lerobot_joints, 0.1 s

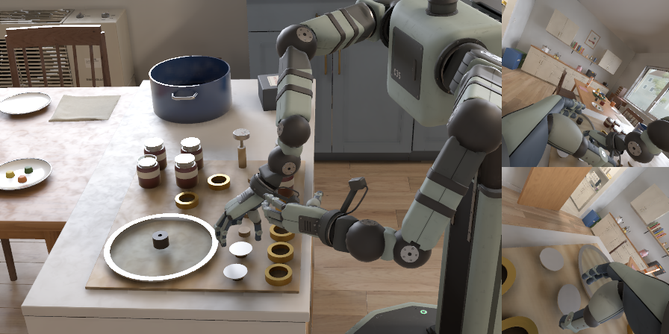R joints 95 -17 51 68 55 23 2, 548 85 853, 7 0 -100, 100 -4 7, 66, tips 13 0 105, 20 78 106, 5 79 106, -8 34 55. L joints 115 56 2 86 -70 -33 11, 483 267 1052, -16 -98 -14, -99 17 -1, 81, tips 13 10 103, 18 -89 104, 3 -89 105, -11 -90 102. Torso joints 773. Base. Camera 847 1395 1792, -21 -84 -49, -96 27 -5
{"right_j1.pos": 94.6, "right_j2.pos": -17.4, "right_j3.pos": 51.3, "right_j4.pos": 68.1, "right_j5.pos": 54.7, "right_j6.pos": 22.9, "right_j7.pos": 2.2, "right_grip.pos": 82, "right_thumb_x.pos": 12.9, "right_thumb_y.pos": -0.1, "right_thumb_z.pos": 104.8, "right_index_x.pos": 19.9, "right_index_y.pos": 78.0, "right_index_z.pos": 105.6, "right_middle_x.pos": 5.0, "right_middle_y.pos": 78.8, "right_middle_z.pos": 105.8, "right_ring_x.pos": -8.3, "right_ring_y.pos": 33.8, "right_ring_z.pos": 55.2, "left_j1.pos": 115.0, "left_j2.pos": 56.3, "left_j3.pos": 1.8, "left_j4.pos": 86.2, "left_j5.pos": -70.2, "left_j6.pos": -33.0, "left_j7.pos": 10.9, "left_grip.pos": 100, "left_thumb_x.pos": 12.6, "left_thumb_y.pos": 10.3, "left_thumb_z.pos": 103.3, "left_index_x.pos": 17.7, "left_index_y.pos": -89.0, "left_index_z.pos": 104.3, "left_middle_x.pos": 3.4, "left_middle_y.pos": -89.5, "left_middle_z.pos": 105.3, "left_ring_x.pos": -10.6, "left_ring_y.pos": -90.1, "left_ring_z.pos": 102.1, "t1.pos": 772.7, "forward.pos": 0.0, "left.pos": 0.0, "turn_left.pos": 0.0}

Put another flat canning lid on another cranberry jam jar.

{"right_j1.pos": 94.0, "right_j2.pos": -17.8, "right_j3.pos": 51.5, "right_j4.pos": 67.5, "right_j5.pos": 54.7, "right_j6.pos": 23.3, "right_j7.pos": 1.9, "right_grip.pos": 82, "right_thumb_x.pos": 12.9, "right_thumb_y.pos": 0.0, "right_thumb_z.pos": 104.9, "right_index_x.pos": 19.9, "right_index_y.pos": 78.6, "right_index_z.pos": 105.5, "right_middle_x.pos": 4.9, "right_middle_y.pos": 79.0, "right_middle_z.pos": 105.8, "right_ring_x.pos": -8.3, "right_ring_y.pos": 33.8, "right_ring_z.pos": 55.3, "left_j1.pos": 114.9, "left_j2.pos": 56.3, "left_j3.pos": 1.8, "left_j4.pos": 86.1, "left_j5.pos": -70.3, "left_j6.pos": -33.1, "left_j7.pos": 11.0, "left_grip.pos": 100, "left_thumb_x.pos": 12.6, "left_thumb_y.pos": 10.3, "left_thumb_z.pos": 103.3, "left_index_x.pos": 17.8, "left_index_y.pos": -89.0, "left_index_z.pos": 104.3, "left_middle_x.pos": 3.4, "left_middle_y.pos": -89.5, "left_middle_z.pos": 105.3, "left_ring_x.pos": -10.6, "left_ring_y.pos": -90.1, "left_ring_z.pos": 102.1, "t1.pos": 772.7, "forward.pos": 0.0, "left.pos": 0.0, "turn_left.pos": 0.0}
